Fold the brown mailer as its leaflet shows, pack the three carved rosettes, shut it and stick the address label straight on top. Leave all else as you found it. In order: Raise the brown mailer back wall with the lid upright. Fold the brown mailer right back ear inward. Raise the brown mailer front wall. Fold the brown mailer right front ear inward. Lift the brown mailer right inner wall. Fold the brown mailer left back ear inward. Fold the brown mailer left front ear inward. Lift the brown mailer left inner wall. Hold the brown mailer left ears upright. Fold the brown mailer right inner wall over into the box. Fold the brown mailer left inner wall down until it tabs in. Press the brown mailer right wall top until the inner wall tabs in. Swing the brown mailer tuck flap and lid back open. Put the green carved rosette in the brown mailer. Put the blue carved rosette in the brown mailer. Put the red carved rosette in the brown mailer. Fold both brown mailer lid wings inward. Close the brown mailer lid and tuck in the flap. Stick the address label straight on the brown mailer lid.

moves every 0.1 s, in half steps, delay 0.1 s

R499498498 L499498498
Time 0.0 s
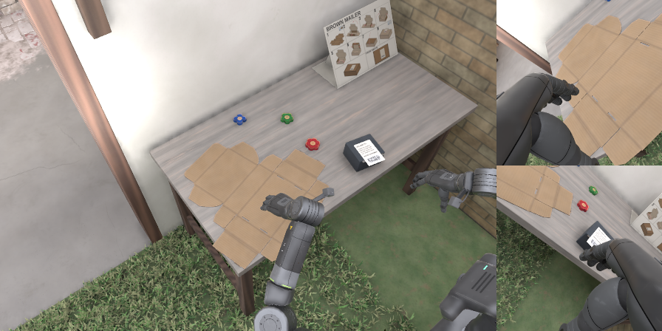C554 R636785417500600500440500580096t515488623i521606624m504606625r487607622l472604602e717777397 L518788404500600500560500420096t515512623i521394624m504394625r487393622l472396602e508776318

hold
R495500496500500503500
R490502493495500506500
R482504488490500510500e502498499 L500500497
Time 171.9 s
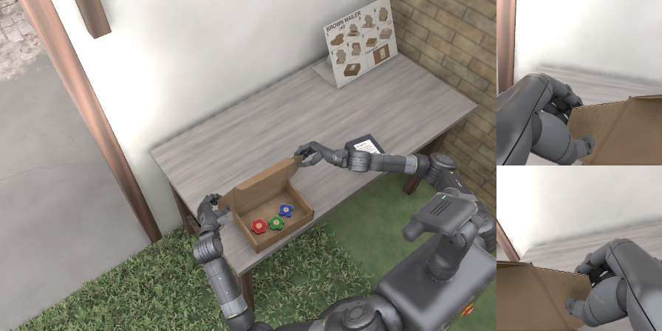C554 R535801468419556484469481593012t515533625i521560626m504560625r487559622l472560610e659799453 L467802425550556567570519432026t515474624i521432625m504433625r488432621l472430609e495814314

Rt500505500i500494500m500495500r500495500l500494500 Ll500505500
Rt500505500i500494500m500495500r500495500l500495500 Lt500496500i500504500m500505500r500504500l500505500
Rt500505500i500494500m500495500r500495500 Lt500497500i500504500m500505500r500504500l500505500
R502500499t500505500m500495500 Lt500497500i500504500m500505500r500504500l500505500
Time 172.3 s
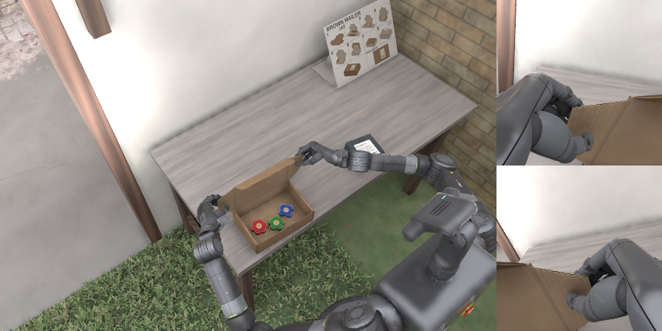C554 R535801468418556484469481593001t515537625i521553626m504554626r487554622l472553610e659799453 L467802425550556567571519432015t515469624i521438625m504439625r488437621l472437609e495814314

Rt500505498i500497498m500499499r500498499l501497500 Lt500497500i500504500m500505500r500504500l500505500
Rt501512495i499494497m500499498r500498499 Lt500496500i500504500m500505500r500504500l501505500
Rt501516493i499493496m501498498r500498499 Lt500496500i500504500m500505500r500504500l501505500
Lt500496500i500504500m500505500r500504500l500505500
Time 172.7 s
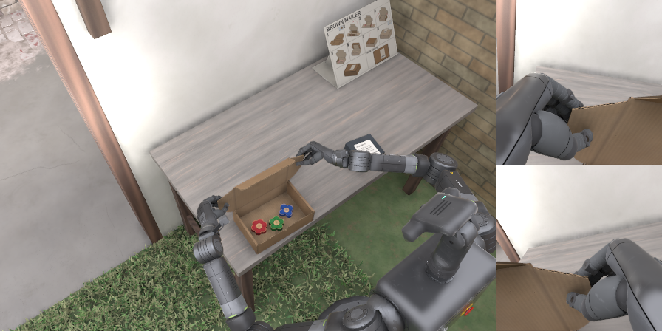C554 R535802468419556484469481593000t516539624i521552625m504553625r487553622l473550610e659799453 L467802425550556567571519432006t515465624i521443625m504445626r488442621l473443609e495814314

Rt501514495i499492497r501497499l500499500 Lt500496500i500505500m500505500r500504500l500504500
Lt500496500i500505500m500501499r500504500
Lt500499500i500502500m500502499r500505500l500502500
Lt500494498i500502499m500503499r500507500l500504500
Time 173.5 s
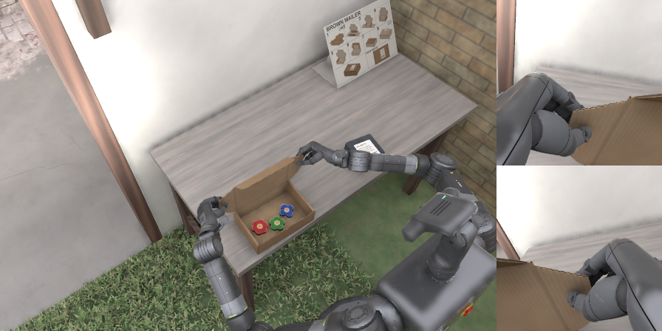C554 R535802468418556485469481593000t516539624i520553626m505553625r488552622l473549610e659799453 L467802425550556567571519432000t515461624i521447625m504448626r487448622l472450609e495814314

R506500484503530505500e479530488 L512500489506470501500i499507498m501506498
R507500478505538507500 L517500486506462501500r501503499
R507502478505540507500 L518502487506460501500
R504502478503542508500 L519502489507460500500
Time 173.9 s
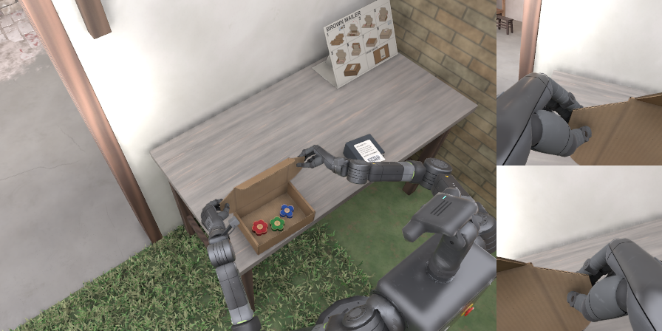C554 R536802466416554502488478597000t515539624i520553626m505553625r487553622l473549610e656803451 L469802423535554576582521447000t515461624i521447625m504448626r487447622l472451609e497817308

R504502478502542506500 L522502489507460500500
R501502477499542506500e433530479 L525502490505460497500
R499502474495540506500e429522477 L526502491503460493500
R496502471487538507500e424520473 L527502493501460487500
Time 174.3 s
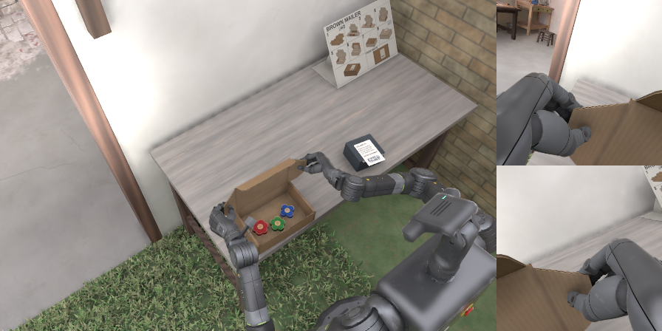C554 R537802462418550528519478596000t515539624i520553626m505553625r487553622l473549610e642812446 L472802420510551586594522476000t515461624i521447625m504448626r488447622l472451609e507829310

R494502467483538507500e421518468 L530502494500462483500
R492502469481536508500 L533502494499462478500
R490502468480536510500 L532502497498464477500
R489502471477530512500 L533502501500470473500
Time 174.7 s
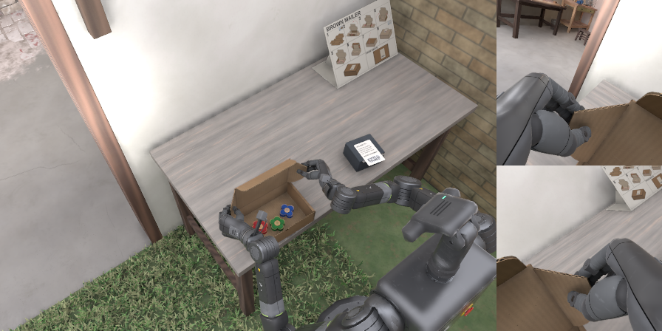C554 R537802457425550542544491589000t515540624i520553626m505553625r487553622l473549610e628815439 L476802419494551586600510501000t515461624i521448625m504448626r488447622l472451609e516835321

R485504472474526516500 L534502503505474469500
R483504473476524522500 L533504506508476467500
R483506473479522525500e456514463 L533504506514478468500t502486495i500505498r500503498
R483508476480520531500e467516464 L533506508520480469500e537512535
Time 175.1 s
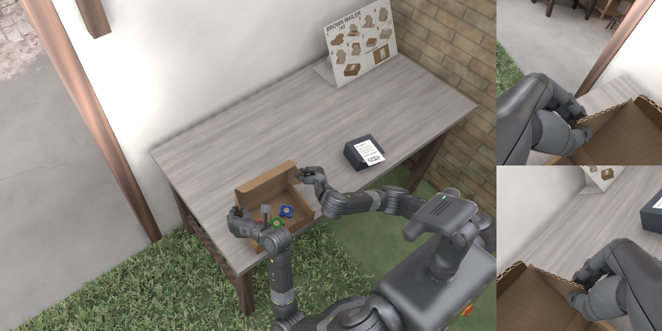C554 R534803452426548547558511581000t515539624i520553626m505553625r488552622l473549610e617818431 L482803419489548587598489518000t515462624i521448625m504448626r488449621l472451609e523838332

R484510474487518534500e478522462 L532508507525484473500e526512509
R489516471499512533500e495538455 L533516501528488485500i499504498r500501499e531522478
R496524466512508531500e511554450 L533524491534494496500
R504532465524502527500e530566446 L533530484535498507500
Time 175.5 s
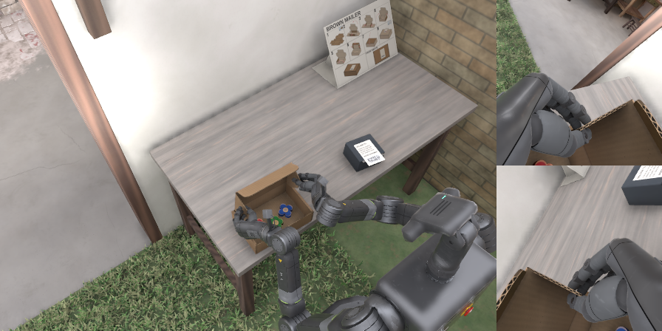C554 R533804449424535554563524574002t514538624i520553626m505556625r487555623l473549610e615821426 L485804418483535592594476526002t514463624i521447625m504444627r487446622l472451609e527840331

R510536463531500522500t504514495i500492497m499495498r501494497e542568445 L529534479534500517500
R513540466534498517500m499494497r501493497e550560450 L527538479532502524500
R516542471537498510500e551550458 L523540477525502529500
R518540480536496499500e552538473 L514538478515504531500
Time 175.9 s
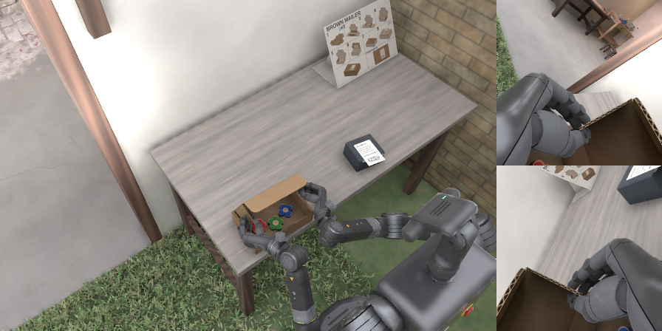C554 R537810443423510563563513576001t515538624i521553626m503555625r488554622l473549610e624835414 L489811412477510597596487525001t514462624i521446625m504445627r487446622l472451609e543849312

R518534487532496490500e546524492 L504532482506506533500t504486496i500506498m500509496
R511520495520496490500m501496499r500496498 L501518492501506522500m500510495
hold
R500506500500498497500
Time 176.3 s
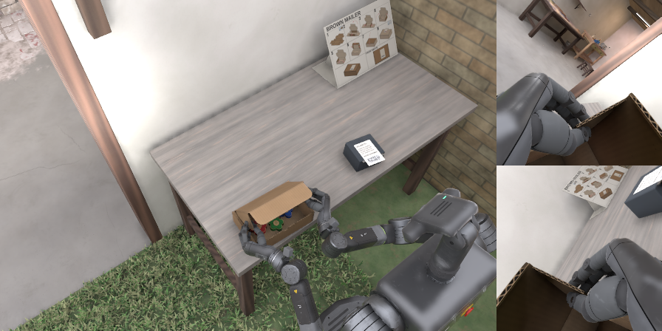C554 R539814442422503563563498578000t516539624i521553626m504554625r488552621l473549610e630838414 L489814410477504597597503523000t515461624i521446625m503446627r487448621l472451609e548849303

hold
hold
L501502502498502497500t502493498i500503499m501505498r500501500
L501500502t500499500i500499500m500501500r500501500
L500498500497502495500t500501500m500499500r500499500l500499500
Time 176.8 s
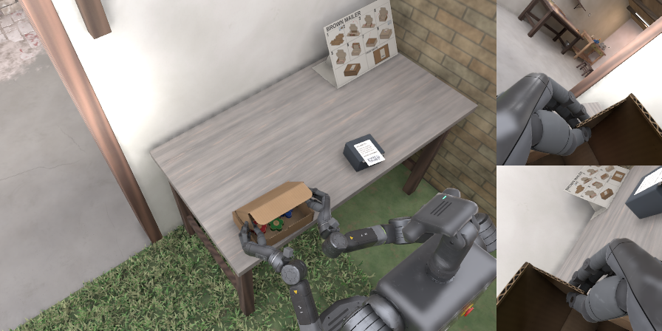C554 R539814441422504563563497578000t516539624i521553626m504554625r487552621l473549610e630838414 L489814409478504597597502522001t514462624i522446625m503446627r487447622l472451609e547849303

L500498500497502495500t500501500i500498500m500498500r500498500l500498500
L504498495t501502500i500498500m500498499r500497499l500497500
L509498489t501503500i500497500m500498499l500496500
L521498468t500508500i500491500m500489499r500491500l500490500
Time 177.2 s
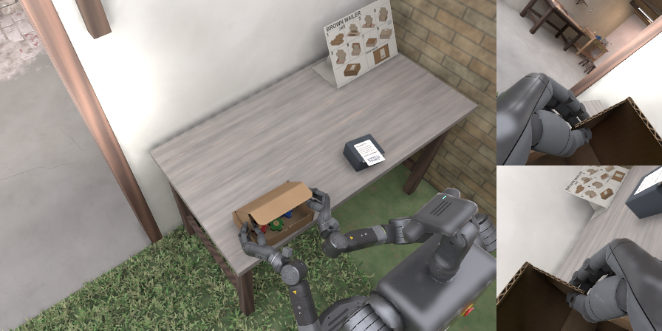C554 R539814441422504563562497578000t516539624i521553626m504554625r487552621l473549610e630838414 L490814409479506597598500521005t515464625i521443625m503443627r487444621l472449609e546849303

L529498447498500501500t500513500i500484500m500484499r500487501l500482500
L526494430492504503500t500517500i500483500m501484499r500482501l500478500e502484417
L514488426486510505500t500518500i500483500m501485499r501482500l499482501
L482478437473520510500t500515500i500488500m500488500r501485500l500486500e414444400
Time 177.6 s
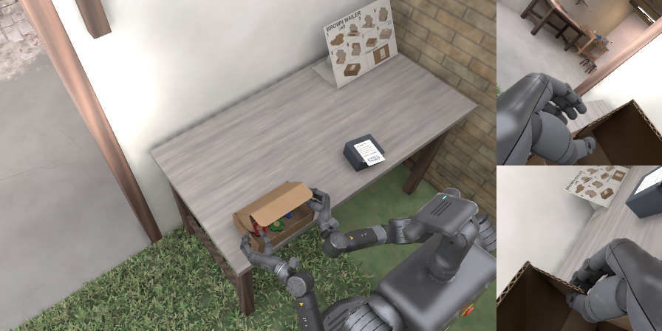C554 R539814441422504562562498578000t516538624i521552625m504553625r487552621l473549610e630838414 L495813396481511598598503519043t515482625i521424625m504424625r487425622l472425610e547846287

L456470453462528515500t500508500l501492499e373418411
Rt501513496 L449456473454532518500m500497500r500496500l501493499e345392431
L459446490452532519500e337362447
L474434509452532519500
